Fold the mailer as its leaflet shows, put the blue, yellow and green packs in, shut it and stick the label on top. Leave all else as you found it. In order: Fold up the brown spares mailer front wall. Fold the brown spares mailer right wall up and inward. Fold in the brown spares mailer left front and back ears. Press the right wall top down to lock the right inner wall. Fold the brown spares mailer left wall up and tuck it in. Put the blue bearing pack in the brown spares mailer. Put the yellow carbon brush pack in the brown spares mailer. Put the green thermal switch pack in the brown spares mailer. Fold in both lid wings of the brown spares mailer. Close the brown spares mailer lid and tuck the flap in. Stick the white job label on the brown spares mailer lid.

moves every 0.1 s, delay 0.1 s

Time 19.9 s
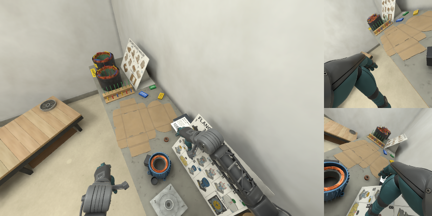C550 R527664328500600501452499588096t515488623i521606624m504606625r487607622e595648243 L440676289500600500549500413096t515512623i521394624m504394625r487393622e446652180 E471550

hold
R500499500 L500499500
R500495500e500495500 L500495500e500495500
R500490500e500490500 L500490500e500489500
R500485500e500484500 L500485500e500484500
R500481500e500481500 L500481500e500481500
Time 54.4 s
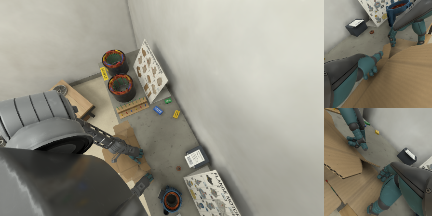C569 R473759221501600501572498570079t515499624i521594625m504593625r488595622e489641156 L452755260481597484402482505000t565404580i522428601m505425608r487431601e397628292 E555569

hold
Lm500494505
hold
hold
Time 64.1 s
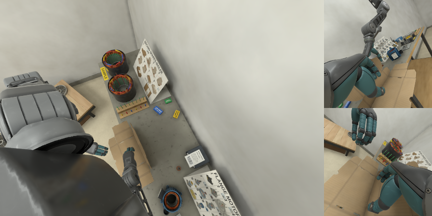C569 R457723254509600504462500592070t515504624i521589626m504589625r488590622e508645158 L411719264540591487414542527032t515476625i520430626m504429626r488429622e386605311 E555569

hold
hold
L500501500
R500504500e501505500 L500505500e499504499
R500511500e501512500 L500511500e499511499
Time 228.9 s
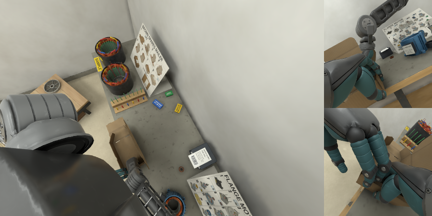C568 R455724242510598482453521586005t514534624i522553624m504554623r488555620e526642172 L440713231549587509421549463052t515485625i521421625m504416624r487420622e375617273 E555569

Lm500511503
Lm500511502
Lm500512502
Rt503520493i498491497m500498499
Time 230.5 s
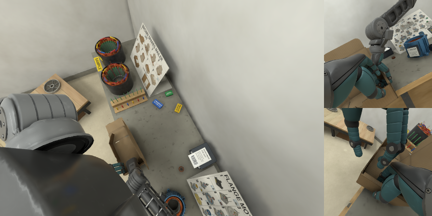C568 R456724242508598485449518584007t514532624i522554625m504555623r488555621e527642172 L437704241543590501416541465037t515481625i521426625m504431625r487425622e370608285 E555569

R500496502t500485500i501516500m500516501r500514500 L481492546495508507500t500492498i500504499m500501499
R498498502t501473500i500529500m500522502r500527501 L481492545495508507500t500498500i500502500m500499500
R496499502t501478500i499524500m500525501r500524501 L482495546495508506500m500499500
R496499502499501500500t501488500i498517500r500516500 L483498546495508506500
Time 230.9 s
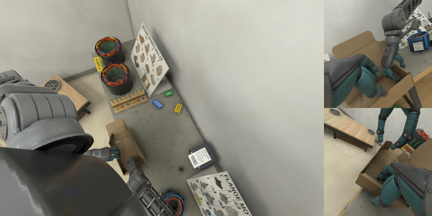C568 R455722243508599488446515583048t515513624i524577626m503574625r488577622e529642172 L429701259534594490409530472031t515475624i521430625m504430625r487429622e371595308 E555569

R496500502t500497500m500509500r500507499 L484503547496508505500
R496499503499502500500i499503500 L485506547497508505500
R495499502 L484509546498509505500
R494499503499502499500 L485510545498509505500
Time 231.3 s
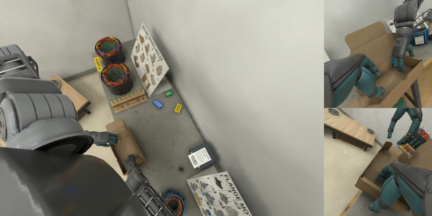C568 R453722244508599486448516584066t515506624i522587626m503587625r488588621e527642173 L423702278524595482404521482032t515477625i521430625m504430625r487429622e378585324 E555569

R495499503 L486509541498508505500
R494498502 L489508534498507504500
R496499501499501500500 L494505521499504503500
R496499501
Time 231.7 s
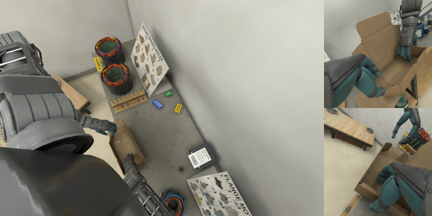C568 R451721245508599486449517584066t515506624i522587625m503587625r488588621e525643174 L417705294516596477401515493032t515477625i521430625m504430625r487429622e384580331 E555569

R497499502499501500500 L499500500
R498500502500501499500
R499503501
R499507500
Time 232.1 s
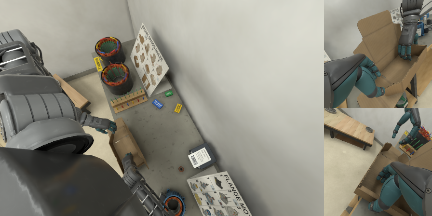C568 R450721246509598485451518585066t515506624i521587625m503587625r488588621e523643175 L417705295515596477401514493032t515477625i521430625m504430625r487429622e384579332 E555569

R500509499
R500508500
R500506500
hold
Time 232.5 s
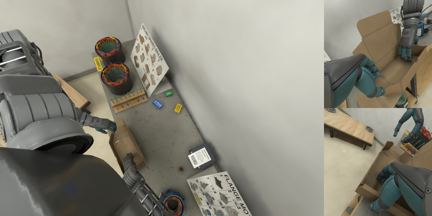C568 R450724246509598485451517585066t515506624i521586625m503587625r488588621e522643175 L417705294515596477401514493032t515477625i521430625m504430625r487429622e384579332 E555569

R500503499t501501500m501501500
Ri499502500
Rt501502500 L500502500t500495500i500505500m500505500r500505500
R501504499i499503500 L501510499501499500500
R501506499t500502501i500503500m500501501 L502520498502498500500t500496499i500501500m500501500
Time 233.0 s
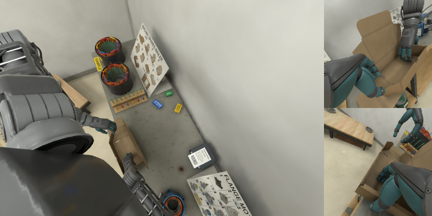C568 R450724246508599485451517585066t515506624i521586625m504587625r488588621e522643175 L417706294515596477401514493030t515476625i521431625m504431625r487430622e384579331 E555569

R501507499i500504500 L501528497502497500500t501489497i500505499m500503499
R501508499 L500531498502497500500t500499500i500501500m500501500
Ri500505500m500502501 L502526497501497501500
Ri500506500 L507519496499497503500t499505501
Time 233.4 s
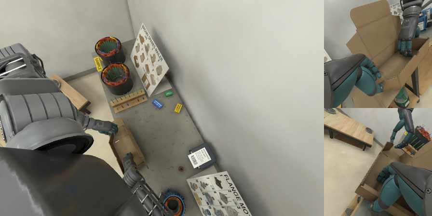C568 R450724246508599486450516585066t515505625i521585625m504586625r488588621e522643175 L418716294516597480402514490017t516467623i521436625m504435625r487434622e381588325 E555569

Rt501504500i500507500m500503501 L514510497498498503500
L519503497496498503500
Rt501504500i500508500 L523500494495497502500
Rm500504501 L523499490494495502500
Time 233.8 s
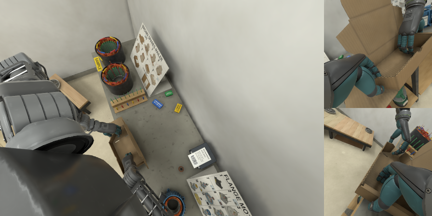C568 R450724246507599486450515585065t515506624i521585625m504586625r488588621e522643174 L422721292514597478402511486023t515473624i521435625m504435625r487434622e381593322 E555569

Ri501509500 L520500483495492502500
Rt500503500i501509500 L516499479496490502500t501498500
R501508498i501510500m499505501 L511499475497490505500t501497500
L507499475497492508500t502497500
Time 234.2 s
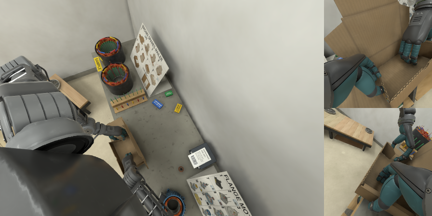C568 R450724246507599487450515585064t515506624i521585625m504586625r488588621e522643174 L431721285513595472403506475023t514473624i521435625m504435625r487434622e379596320 E555569

Ri501511499 L501499477496496512500e493500491
L496498481495499513500e495497495
Ri501511499 L495498490497500509500
Ri501511499m499505501 Lt501501500
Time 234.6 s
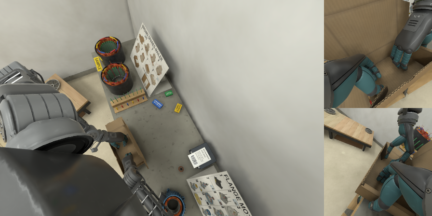C568 R450724246507599487450515585064t515507624i521586625m504587625r488588621e522643174 L432721276501595468406490468020t515470624i521435625m504435625r487434622e376596315 E555569

L499500500500500501500
Rt501501501 Lt501502500
Ri501508500m500506501
Lt500502501
